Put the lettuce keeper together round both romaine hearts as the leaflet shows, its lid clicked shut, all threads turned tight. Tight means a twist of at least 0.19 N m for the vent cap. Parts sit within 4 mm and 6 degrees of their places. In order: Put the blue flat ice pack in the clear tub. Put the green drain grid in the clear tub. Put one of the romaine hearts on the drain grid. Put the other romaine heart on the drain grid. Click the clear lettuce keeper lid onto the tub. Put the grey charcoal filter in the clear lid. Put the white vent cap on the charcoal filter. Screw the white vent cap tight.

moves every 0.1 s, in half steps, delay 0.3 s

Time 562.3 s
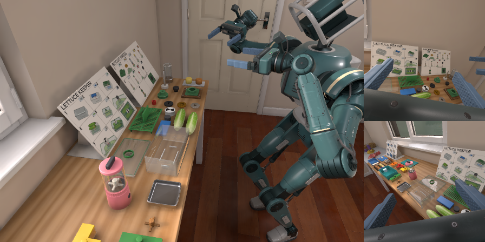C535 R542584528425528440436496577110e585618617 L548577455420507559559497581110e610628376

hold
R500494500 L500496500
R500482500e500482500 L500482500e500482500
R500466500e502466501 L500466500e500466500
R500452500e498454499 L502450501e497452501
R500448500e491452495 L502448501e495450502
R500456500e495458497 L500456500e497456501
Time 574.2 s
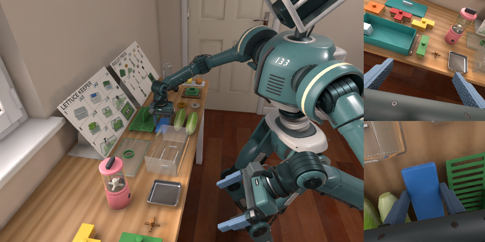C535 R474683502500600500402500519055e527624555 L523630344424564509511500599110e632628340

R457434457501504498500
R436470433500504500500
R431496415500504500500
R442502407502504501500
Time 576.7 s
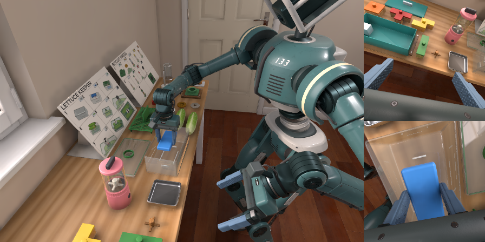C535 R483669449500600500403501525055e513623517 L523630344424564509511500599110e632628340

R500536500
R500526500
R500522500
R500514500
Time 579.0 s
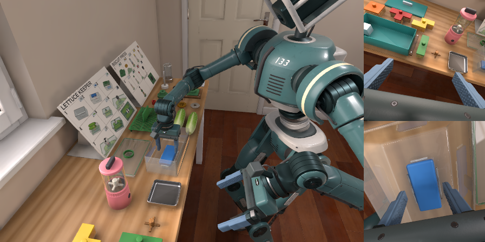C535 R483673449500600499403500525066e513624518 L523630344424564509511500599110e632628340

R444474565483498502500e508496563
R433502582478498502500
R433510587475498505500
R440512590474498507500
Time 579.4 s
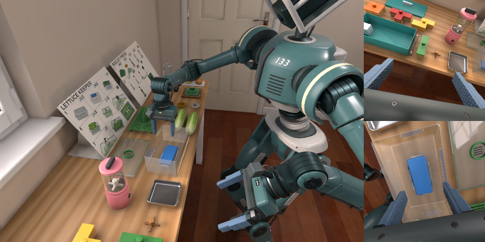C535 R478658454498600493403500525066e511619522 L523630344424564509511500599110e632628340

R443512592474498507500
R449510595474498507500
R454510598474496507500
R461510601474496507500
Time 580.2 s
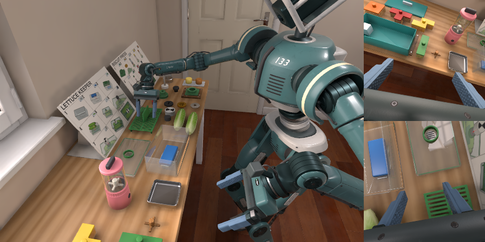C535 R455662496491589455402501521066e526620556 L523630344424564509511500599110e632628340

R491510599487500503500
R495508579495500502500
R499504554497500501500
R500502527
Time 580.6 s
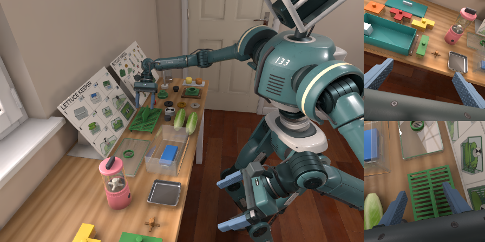C535 R452664515489583445402500519066e530619562 L523630344424564509511500599110e632628340

hold
hold
hold
R498514483502500501474
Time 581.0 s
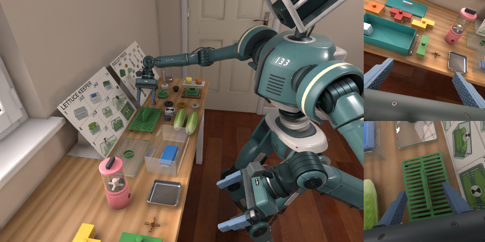C535 R451665525489581443402500519066e532618564 L523630344424564509511500599110e632628340

R497530471
R498546474
R497550487
R499544497502500501500
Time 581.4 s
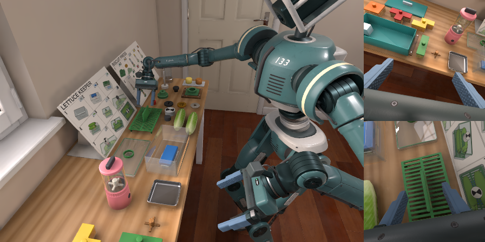C535 R451666523489582444402500519059e532618564 L523630344424564509511500599110e632628340

R500532500
R500518500
hold
hold
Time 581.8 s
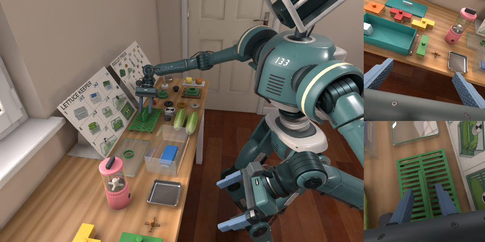C535 R451676520489582444402500519040e531622561 L523630344424564509511500599110e632628340

hold
R499498502498500499460
hold
hold
hold
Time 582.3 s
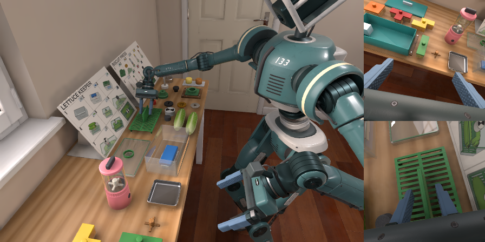C535 R451677520489582444402499519040e531623560 L523630344424564509511500599110e632628340

hold
hold
hold
R500478500
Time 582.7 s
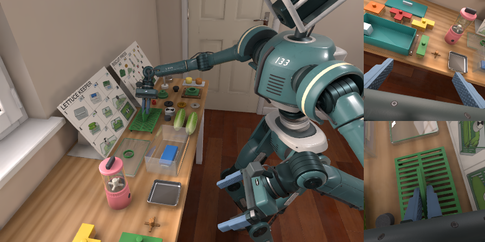C535 R450677520489582444402500519008e531622560 L523630344424564509511500599110e632628340

R501454498
R501428489
R504416475
R509422448498502499500
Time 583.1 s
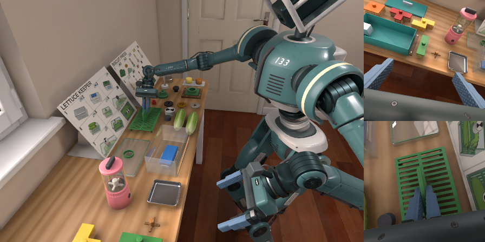C535 R450674520489582444402500519008e531622560 L523630344424564509511500599110e632628340

R514440424498504499500
R517454407500504500500e491506486
R517456403500504500500
R518458401
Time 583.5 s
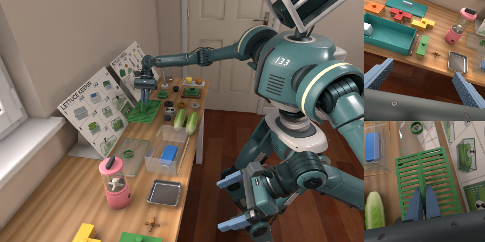C535 R452659513488582444402500521008e531617563 L523630344424564509511500599110e632628340

R517458403500504500500
R517460407
R515464415498502499500
R512472434498502499500
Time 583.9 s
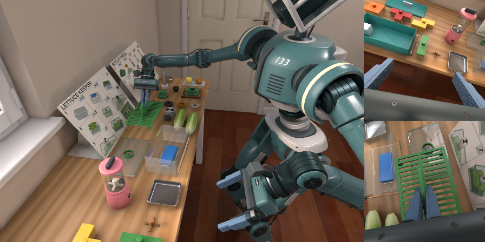C535 R456649490487582444403500524008e527618558 L523630344424564509511500599110e632628340

R508480454
R503488477
hold
hold
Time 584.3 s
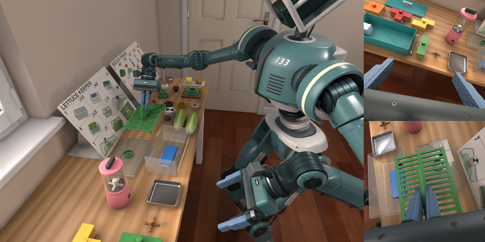C535 R458643477486582444403501525008e523618553 L523630344424564509511500599110e632628340

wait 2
R516502486
R532506469
R546508454
R554508449
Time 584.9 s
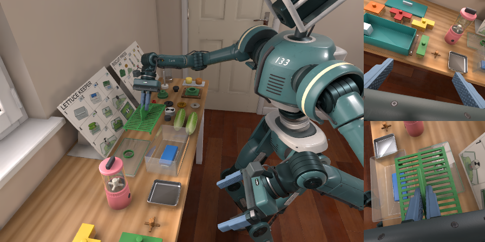C535 R458642475486582444403501525008e522618552 L523630344424564509511500599110e632628340

R555510445502500501500
R556510444
R556510444
R554512447
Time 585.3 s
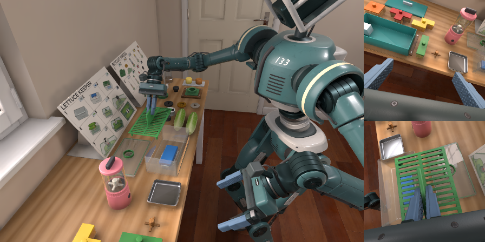C535 R467644466486582444403500525008e523620551 L523630344424564509511500599110e632628340

R545518456
R532526469
R518534482
R509538491500502500500
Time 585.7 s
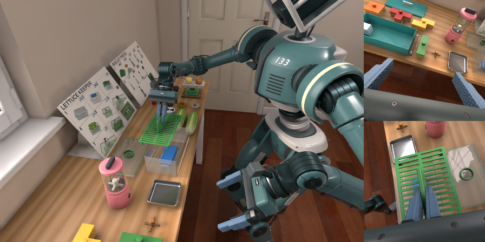C535 R480646454485582445403500525008e522624546 L523630344424564509511500599110e632628340

R504540497
R500538500
R499538502
R500540500
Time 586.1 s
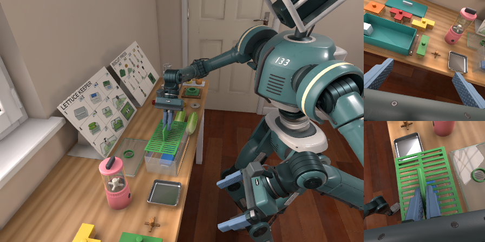C535 R483653450485582445403500526008e524627546 L523630344424564509511500599110e632628340

R502540501
R500540500
R500538500
R500538500
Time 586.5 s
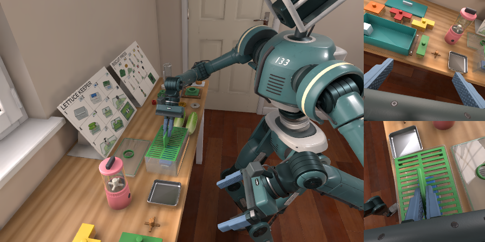C535 R483661450485582445403500526008e526630546 L523630344424564509511500599110e632628340

R500534500
R500528500
R502526501
R502522501
